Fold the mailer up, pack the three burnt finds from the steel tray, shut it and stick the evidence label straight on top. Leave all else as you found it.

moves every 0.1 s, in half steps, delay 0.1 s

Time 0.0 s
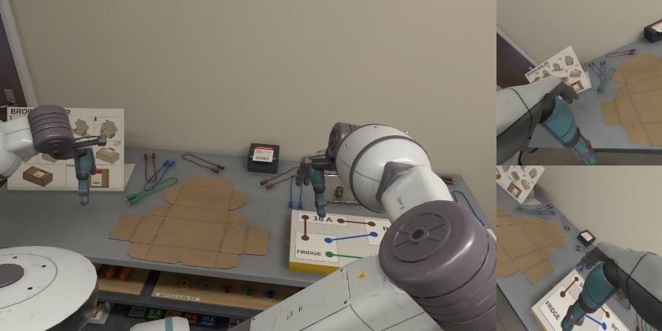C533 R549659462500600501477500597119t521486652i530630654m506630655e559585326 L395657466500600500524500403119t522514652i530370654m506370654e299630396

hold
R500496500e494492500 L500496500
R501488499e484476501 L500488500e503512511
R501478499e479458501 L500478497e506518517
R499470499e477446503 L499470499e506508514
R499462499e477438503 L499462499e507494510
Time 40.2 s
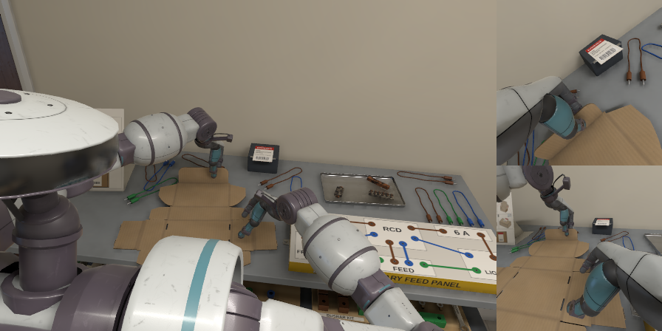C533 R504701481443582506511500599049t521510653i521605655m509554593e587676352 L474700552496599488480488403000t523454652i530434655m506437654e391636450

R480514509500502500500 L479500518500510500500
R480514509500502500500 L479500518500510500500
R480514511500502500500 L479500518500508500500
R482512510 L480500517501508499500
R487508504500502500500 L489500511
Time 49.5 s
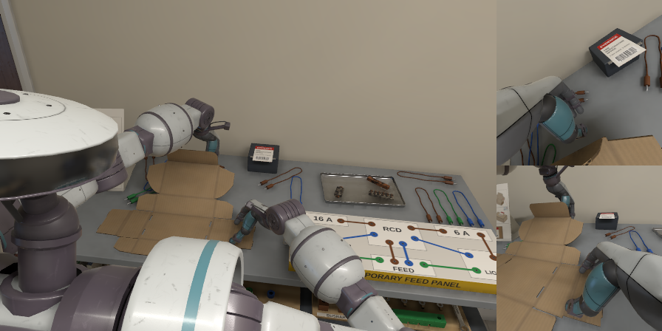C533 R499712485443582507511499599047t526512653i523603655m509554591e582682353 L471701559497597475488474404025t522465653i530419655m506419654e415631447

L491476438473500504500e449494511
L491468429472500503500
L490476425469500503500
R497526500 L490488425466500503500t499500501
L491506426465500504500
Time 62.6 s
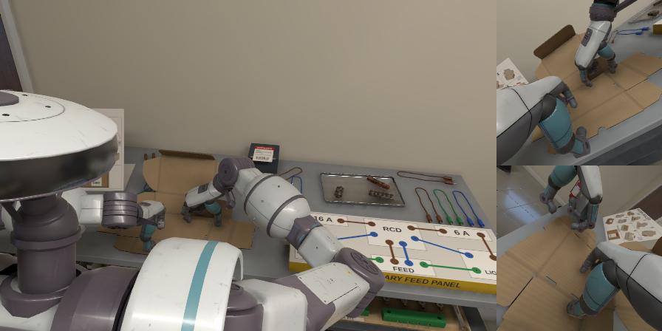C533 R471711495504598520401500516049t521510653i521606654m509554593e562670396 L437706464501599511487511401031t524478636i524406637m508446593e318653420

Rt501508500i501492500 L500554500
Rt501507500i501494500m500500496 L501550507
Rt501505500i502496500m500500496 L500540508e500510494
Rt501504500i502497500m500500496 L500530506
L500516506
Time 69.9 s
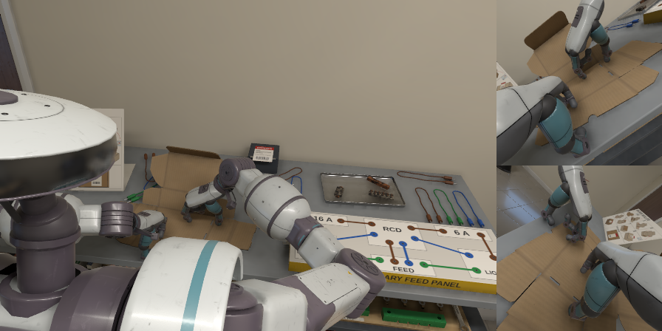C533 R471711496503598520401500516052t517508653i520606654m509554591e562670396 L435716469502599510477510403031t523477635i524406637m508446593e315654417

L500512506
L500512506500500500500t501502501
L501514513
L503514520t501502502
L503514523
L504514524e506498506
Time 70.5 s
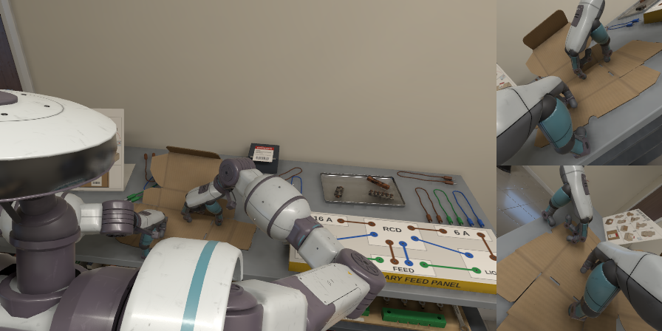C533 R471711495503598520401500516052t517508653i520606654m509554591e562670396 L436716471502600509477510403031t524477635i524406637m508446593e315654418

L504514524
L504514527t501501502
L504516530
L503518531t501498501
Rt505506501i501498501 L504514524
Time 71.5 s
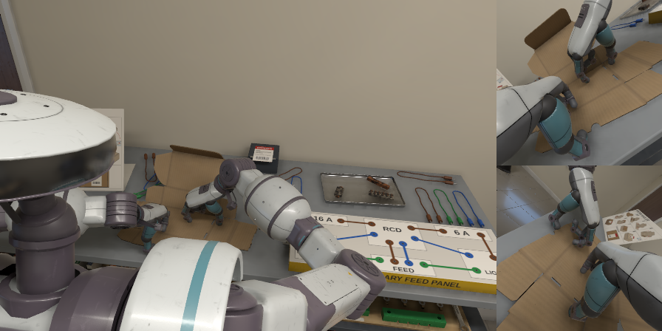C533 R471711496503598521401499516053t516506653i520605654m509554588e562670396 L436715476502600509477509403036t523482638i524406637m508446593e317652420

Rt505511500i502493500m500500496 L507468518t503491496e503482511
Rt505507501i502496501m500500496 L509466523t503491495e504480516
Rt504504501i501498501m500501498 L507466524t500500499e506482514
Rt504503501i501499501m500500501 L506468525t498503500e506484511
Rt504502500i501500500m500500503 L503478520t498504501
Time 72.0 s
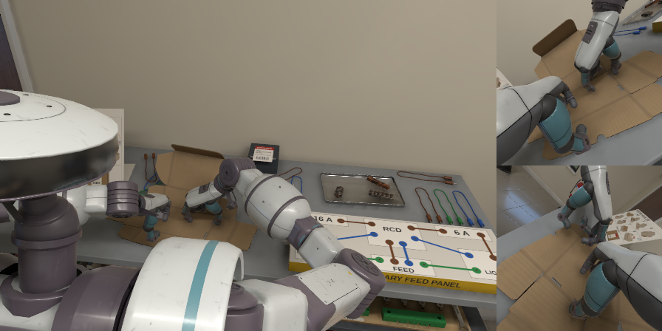C533 R471711495502598520401499515047t517512653i520603655m509555582e562670396 L438705480502599510477510403028t526475635i524406637m508446593e318647423

Rt504501500m500500504
Rm500500504
Rt504501501i501501501m500500504
hold
Rt504500501m500500503
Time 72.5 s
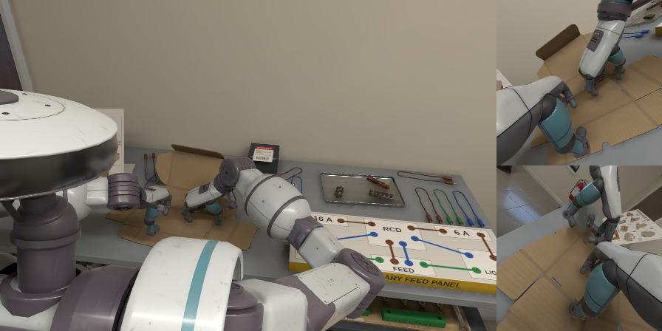C533 R471711496502598520401499515047t517511652i520603654m509555587e562670396 L438703482502599510477510403031t524477635i524406637m508446593e318647423

hold
L499510499
Ri501502500m500500501 L491526480500504500500
L486540466500508500500
L484546462499508499500
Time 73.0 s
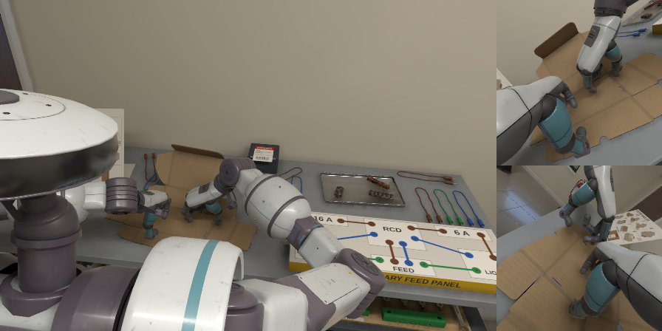C533 R471711496502598520401499515047t517511653i520603655m509554590e562670396 L437706478502599510476510404031t524477635i524406637m508446593e317648422

Rm500500501 L487544470499506499500
L493540487e487508487
L500534503500502500500
L503526508
L501518507
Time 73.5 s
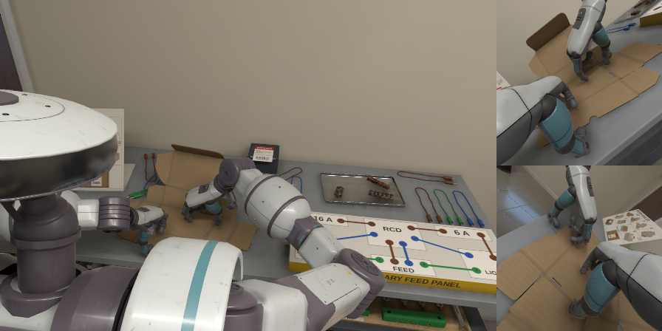C533 R471711496503598520401499516047t517511653i520603654m509554591e562670396 L435716473503599510472511405031t524477635i524406637m508446593e313652417

L500512506
hold
hold
L500506506501500499500t500501502
L500502508504500499500t497502504i499499503
hold
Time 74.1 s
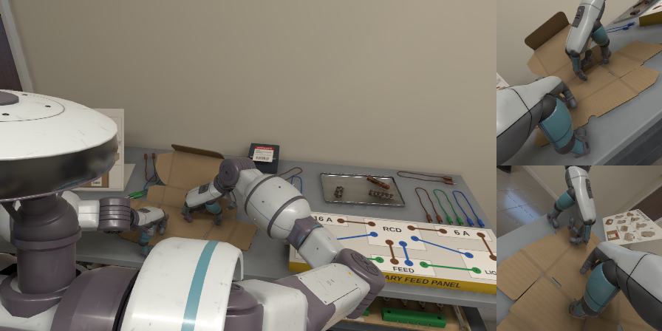C533 R471711495503598520401499516047t517511653i520603654m509554591e562670396 L435716473504599510472511405031t524478635i524406637m508446593e313652417

L500504506504500499500t497502503
L500506506504500499500t498502503
Lt498503503
hold
Lt500503502
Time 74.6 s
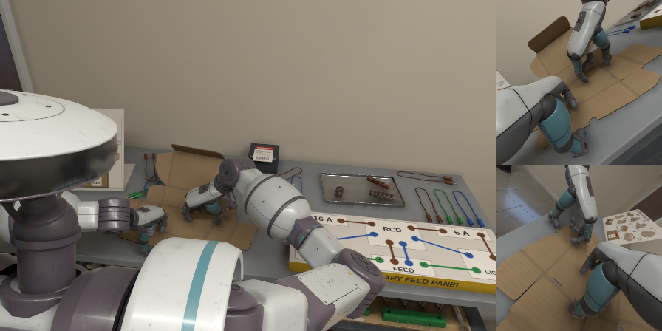C533 R471711495503598520401499516047t517512653i520603654m509554591e562670396 L435715474504599513472514405033t521478639i523405640m508446593e313652417

Lt501504502
L500512511
L501512518t502504501
L503512523
L503514523
L504512518
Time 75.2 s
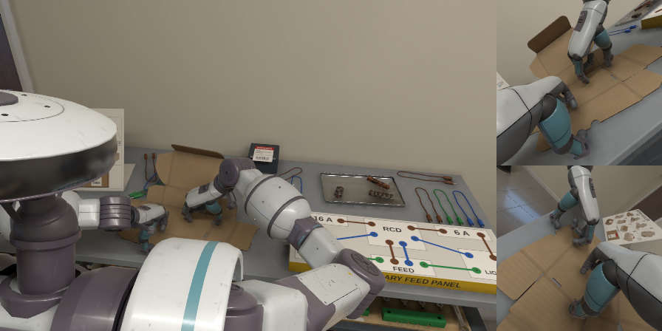C533 R471711495503598521401499516047t517511653i520603654m509554591e562670396 L436715476504599512472513405035t523481639i523405640m508446593e314652417

L504510516t501500501
L503504514t502498500
L501496513
L501488513t501496499
L504476513t501495498e501484507
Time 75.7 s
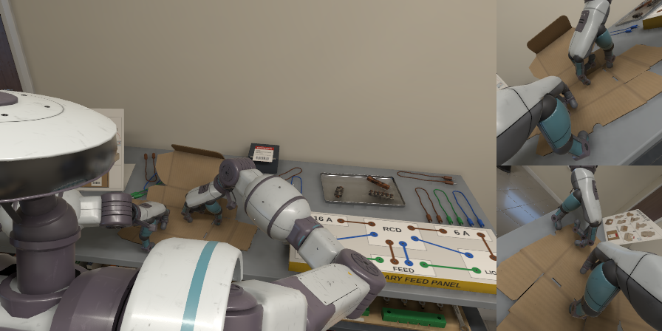C533 R471711496503598520401499516047t517511653i520603654m509554591e562670396 L436714477504599512471513405038t524484641i523405640m508446593e314651418

L506468517t500493497
L509464523
L509464528
L509468525t499500500
L504480518t499502500
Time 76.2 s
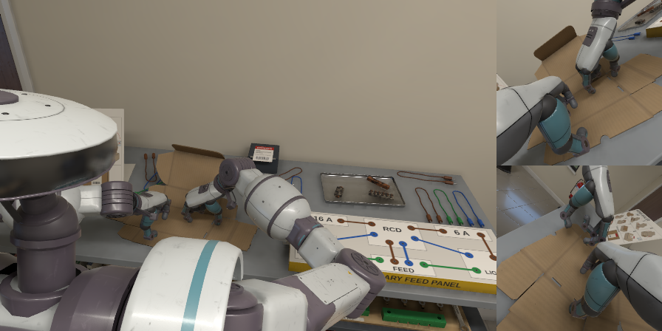C533 R471711496503598520401499516047t517511653i520603654m509554591e562670396 L437704481504599513472514405032t524477638i523405640m508446593e315647421

hold
Lt500501500
hold
L500506503500502500500
R500540497 L494514492500514500500
R500544497 L489524480500526497500
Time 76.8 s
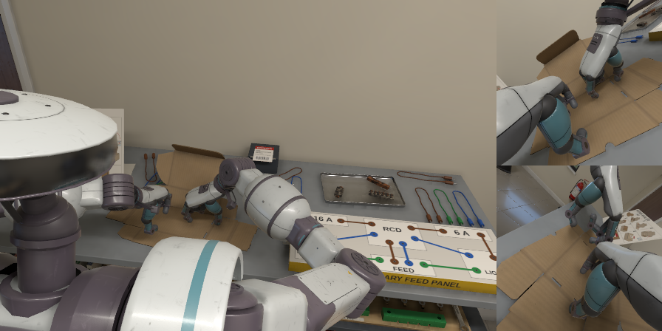C533 R471711496503598520401499516047t517511653i520603654m509554591e562670396 L438703482505599513470514406034t523479638i523405640m508446593e314646420

L483528475500532497500e455486466
R503546497 L483530475499532496500e456482468
R503546497 L486530477499532496500
L487532479499530496500
L493532490499518499500
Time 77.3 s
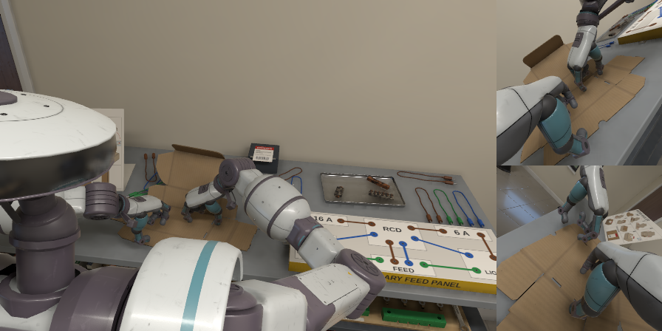C533 R471711495503598521401499516048t517511653i520603654m509554591e562670396 L434709475510599512447515417034t523479638i523405640m508446593e305644413

L499532501499506499500
L501530507
L501524507
L500514506
hold
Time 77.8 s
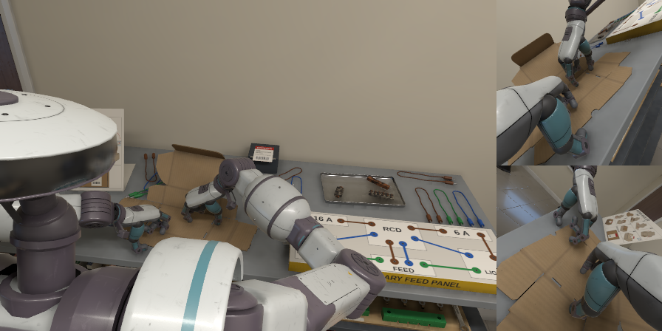C533 R471711495503598521401499516047t517511653i520603654m509554591e562670396 L433715473512599511441516421033t523479638i523405640m508446593e304645411

hold
L503510514
L506510520t501502502
L506510523
L504510521
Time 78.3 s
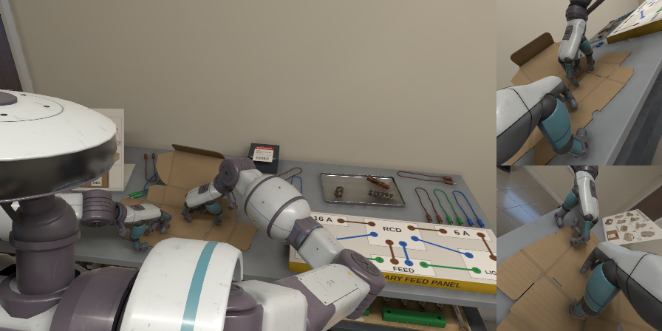C533 R471711495503598521401499516047t516511653i520603654m509554591e562670396 L434715475512599510441515421034t524479638i523405640m508446593e305645412

L504510521
L504512521
L504514518
L504514516t498497501
Lt497496500
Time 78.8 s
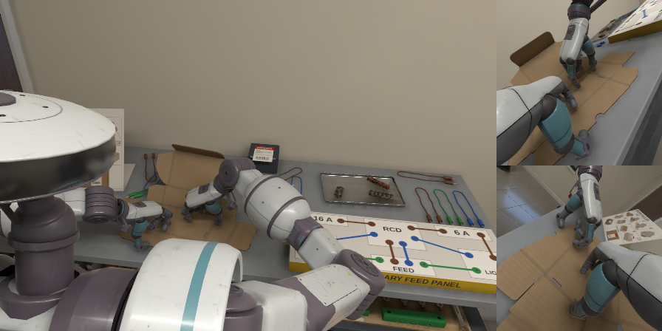C533 R471711495503598521401499516047t516511653i520603654m509554591e562671396 L434714477511599510441514421038t526483639i523405640m508446593e306645414

L503516514t496495500
L503516514t496494499e501500501
Lt496494499e501500501
L503514514t496493499
L501512516t496492498
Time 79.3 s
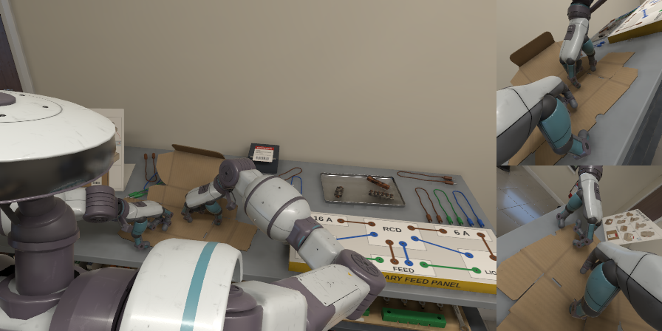C533 R471711495503598521401499516047t516511653i520603654m509554591e562671396 L434714477511599509441514421037t524482640i523405640m508446593e306644414

L501510516
Lt496492497
Lt495491497
hold
L504508516t496492497
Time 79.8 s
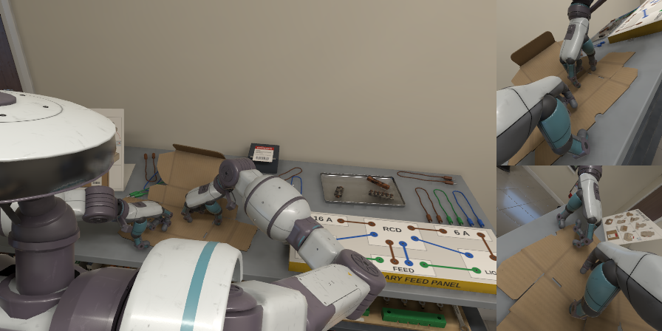C533 R471711495503598521401499516048t516511653i520604654m509554591e562671396 L434714477511599510441515421035t522480639i523405640m508446593e306644414

Lt497492497
hold
Lt498492497
hold
hold
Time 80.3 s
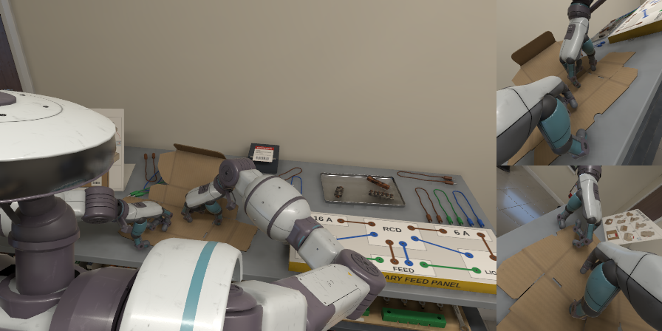C533 R471711495503598521401499516048t516511653i520604654m509554591e562671396 L434715477511599510441515421034t523480638i523405640m508446593e306644414

Lt499492497
hold
L504504516t499491497
L506500514
L506498514
L506498514
L506496514t499491497
L506494514
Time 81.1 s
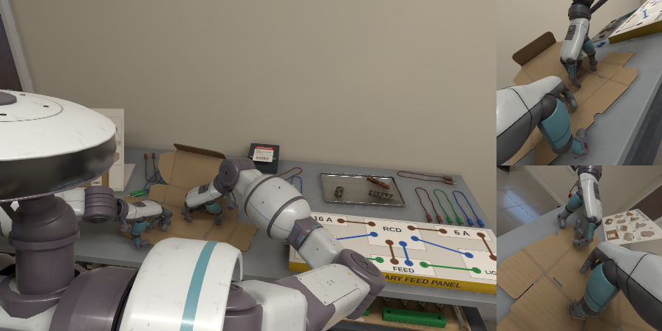C533 R471711496503598521401499516048t516510653i520604654m509554591e562670396 L434714477512599510441515421034t522480638i523405640m508446593e306644414

L506494514t500491497
L506494514
L506494514
L507494513
Lt500490497
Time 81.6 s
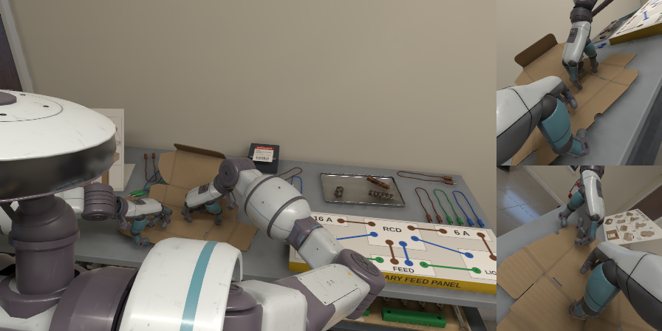C533 R471711496503598521401499516048t516510653i520604654m509554591e562670396 L434712477512599510441515421034t523480638i523405640m508446593e305643414

hold
hold
L507492518500502500500
L509482525
L507474530500494500500
L504476527499488501500t500499500
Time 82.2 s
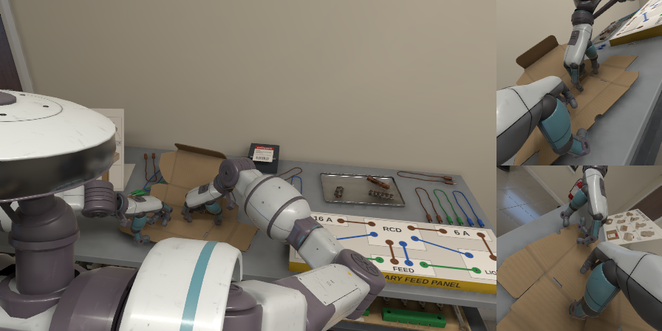C533 R471711496503598521401499516049t516510653i520604654m509554591e562671396 L435710479512599511440516421030t523475637i523405640m508446593e306642415

L503478525497482500500t500506502
L503476531496480501500t500507503
L504480535494480503500t500505502
L507482541496480504500e527492527
L509488545497482503500e528492528
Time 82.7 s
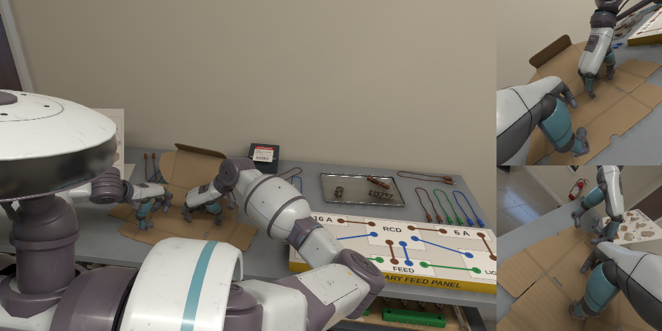C533 R471711496503598521401499516049t516510653i520604654m509554591e562670396 L436702487509599509455512412033t523478639i523405640m508446593e312640420

L510492547499484501500
L510500544499486501500
L511502545500488500500
L511512545503492500500
L511518542506494497500
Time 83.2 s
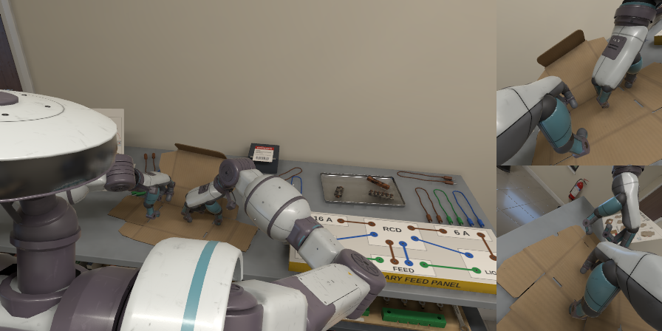C533 R471711496503598521401499516049t516510653i520604654m509554591e562671396 L438700498507599509467511406033t523479639i523405640m508446593e319642426

L510522538507496499500
L510524533506500500500
L507518521e507504504
L501510510501500499500e500498500
hold
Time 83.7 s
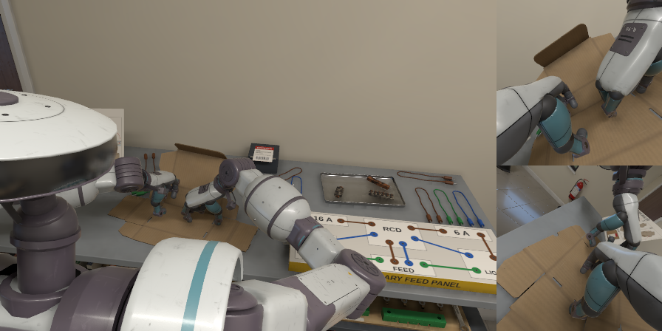C533 R471711496503598521401499516049t516510653i520604654m509554591e562670396 L440704505508599513468515406033t523479639i523405640m508446593e322644427

hold
hold
hold
L501506507
hold
hold
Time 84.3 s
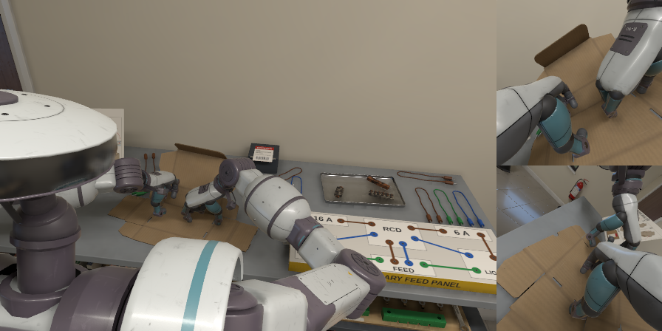C533 R471711496503598521401499516049t516510653i520604654m509554591e562670396 L440704505508599514469516406033t523479639i523405640m508446593e322644427

L500506506
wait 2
R499528499t505509500i502493500 L482500513493500496500
R499512499494500500500t506519499i503483499m500500497 L463496520487502493500
R514500492489514503500t506529497i504472497m500500496 L452492523483502492500
R535492482484532507500t506529496i504473496m500500496 L453490518483502492500
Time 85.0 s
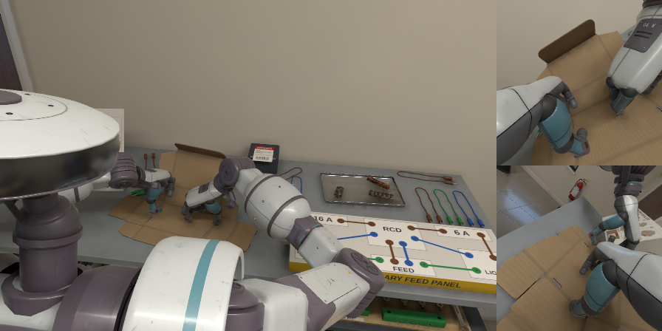C533 R471711495503598518402499517035t519520653i522595654m509555590e562670396 L435703507511599508468511406033t523479639i523405640m508446593e319643426

R558484473480544511500m500500496e549490459 L455486517486502492500e473472487
R571480466477550511500t502506498i501496498m500500496 L458488517486504492500
R571478469477552511500t499471502i497527500m500500506 L459494521487502490500
R542490480484534507500t498473498i497524495m500500508 L476500516
Rt499481494i499517493 L490504507497500497500
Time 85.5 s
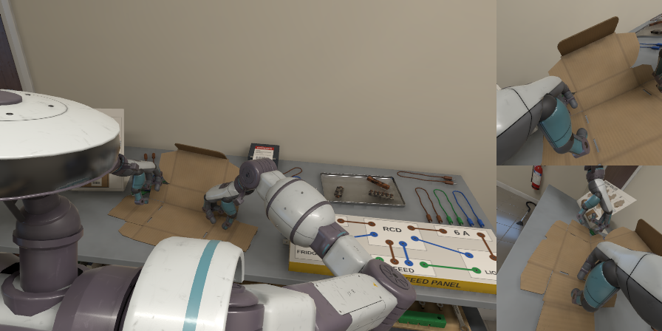C533 R486706487497600500418498557024t523527651i523589651m509554589e574668385 L424700512519598495467502406033t523479639i523405640m508446593e313637422

Rt500496494i501502492 L499506501
Rt501501495i501499495
Rt500504497i500497500
R501500499500500500500t500501497i500500499 L501498499
R510498496496508501500t500502499i500498499 L496498501499500499500
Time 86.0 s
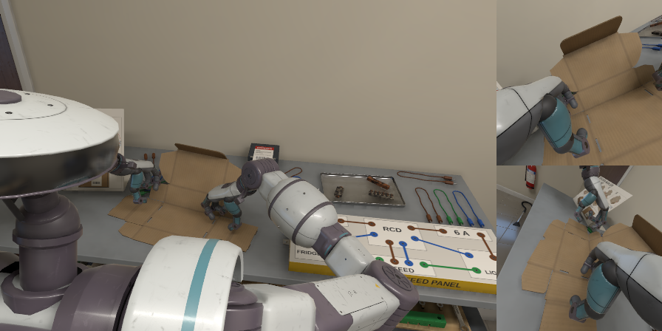C533 R487706487497600499418498558034t523520642i523595642m509555593e575668384 L424700512520598495467501406033t523479639i523405640m508446593e312637422

R523496489493518504500t501506499i501494498m500500497 L487498504496500496500
R534498483490532510500t501510498i501490497m500499496 L479502513496500493500
R542500483486544517500t500498499i499503501m500499500 L476502524496500490500
R541504484486550523500t500495498i499506501m500500503 L473504533494500489500
R537508489487552524500 L472504537496500487500
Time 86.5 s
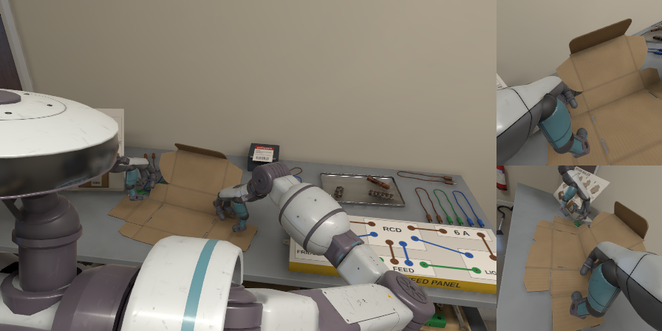C533 R495705483484598492441497581031t523523640i523594641m509554592e582669374 L419699517526596491467500406033t523479639i523405640m508446593e310637421

R531510489489552525500i500502499 L472504537496500487500
R528510491489552525500 L472506537496500487500
R530510493489552525500 L480510534496500487500
R528508497490554524500 L489514531497500489500e511510506
R524508513493548521500 L500518528496500490500e517510511
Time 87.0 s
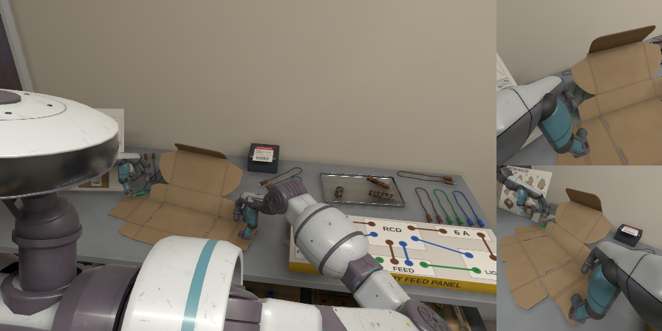C533 R501706481460592495482497598034t523521639i523595640m509554593e586672362 L414701525536592487467500406033t523479639i523405640m508446593e311639421

R517510531496542516500 L509522528497500492500
R511514548499538513500 L514528525497500492500
R507514561501534510500e470530518 L516526521497500492500
R504514564501532510500 L517524511499498493500
R499512561503532508500 L521518499
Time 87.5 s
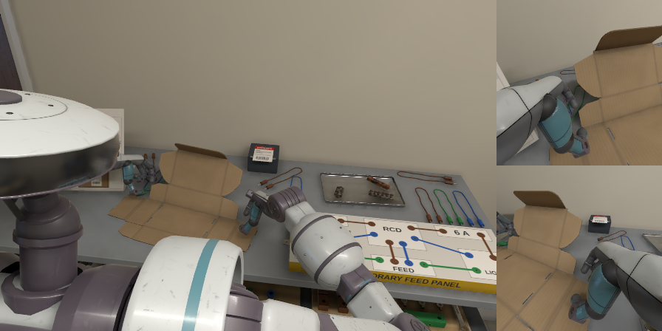C533 R505709493448585510519500598034t523521639i523595640m509554593e582679359 L417706532544589484466500406033t523479639i523405640m508446593e317643424

R482510550503524506500 L524516487500500497500
R462508535501512501500 L524516482
R445506527 L525518480
R436506521 L525516480
R453506513 L517510486
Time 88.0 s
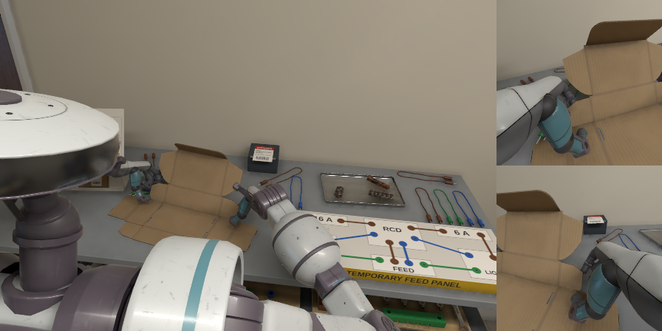C533 R496711504447583518533500595034t523521639i523596640m509554593e571687367 L424710528545588484467500406033t523479639i523405640m508446593e319646424

R479504504 L507506493499500499500
hold
R497502500500500500500
R497502500 L506502497i500500499
hold
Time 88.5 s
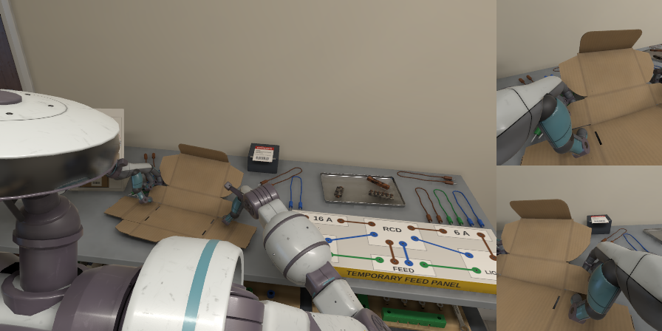C533 R492711505447583519534500594034t523521639i523596640m509554593e567689370 L425711527546587484468500405034t523479639i523405640m508445593e319647424

R496500499 L503502494
R493500490500494500500 L499502479500498500500
R489502483500490500500 L491502460500494500500m500501499e467486479
R486502477499488499500m499500500 L487502451501492501500
R484498476500488500500 L486502449500492500500
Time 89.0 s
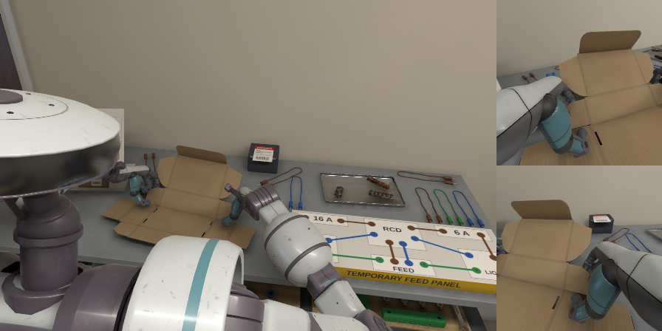C533 R491711502446583516529500596034t523521639i523596640m508554593e568689369 L422711521547587487472501404034t523479639i523404640m508446593e313645420

R484500479500488500500 L486502452499492501500i500501500
R484502479500490500500e513490496 L487502453499494501500
R486500480499490499500m500500501 L489502452499494501500
R487500479499488499500 L487502451500492500500
R484498479500488500500 L487502451500492500500m501500500
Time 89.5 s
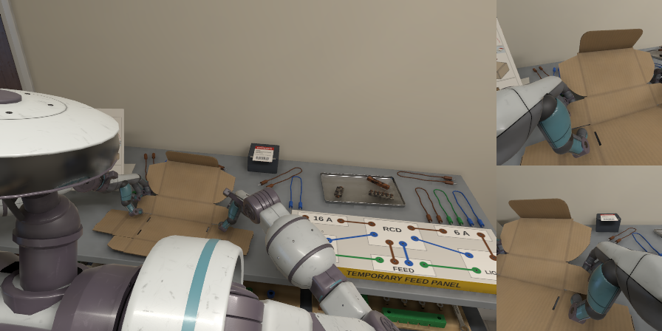C533 R488711497445583512522500598034t523521639i523596640m508554592e571687367 L418711510548587491480500402033t523479639i523404640m508446592e305644413

R484500479500488500500m501500501 L489502455499494501500
R490500487 L493502470499498501500
R496500496 L500502489
Li500502500m500499501
Lm499499501
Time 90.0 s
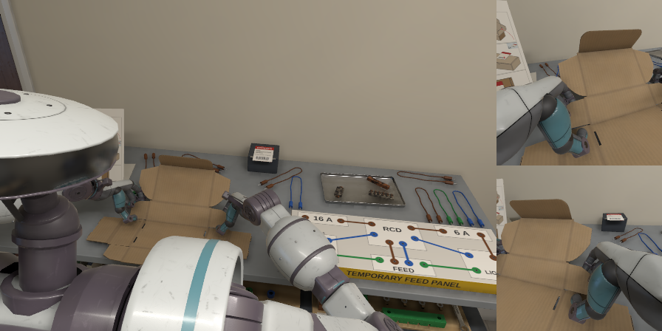C533 R486711494445583509516500599034t523521639i523596640m509554593e572686366 L416711503548587493485500401034t523479639i523404640m509446592e299645406

hold
Rm499501501
R504498499t499498503i499502503 L500500500
R524492496t498495509i498505509 L483498506
R545484489500498497500t499494512i499505513 L462496510500500500500i501503499e484480490
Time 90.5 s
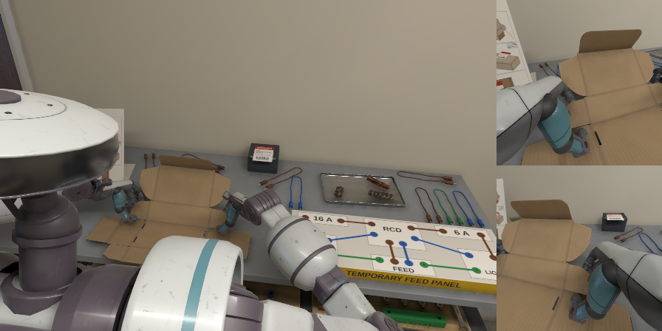C533 R488711493445583509516500599038t522518643i522599645m508555594e574685365 L414711503548587493484500401034t523479639i523405640m508445593e299644406

R559478472500494494500t499495509m500500499 L443492506499498496500
R557476449500484492500t501497505i500503505 L436488490499496493500i500499500
R542474418500466489500t500497502i499503501 L442486456500496497500
R525474398501452484500 L458484424501498504500
R507478411504446482500i500501500 L479482397503498511500m500501500
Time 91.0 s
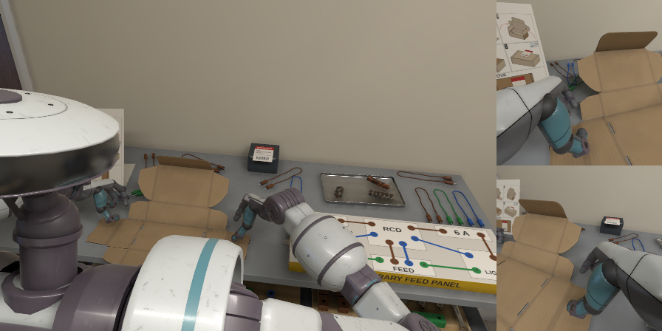C533 R500705480451587501499499600047t522512653i521605654m508555593e585676357 L401708498550586494487500401034t523479639i524405640m508445593e291639398

R491486438506444480500 L503484384504500518500e462474448
R482494470508444480500 L537492387511500525500
R476498493511446477500 L564500397517498531500
R472498506514446477500 L581504405521496535500
R470494507514446477500 L582502412524494535500
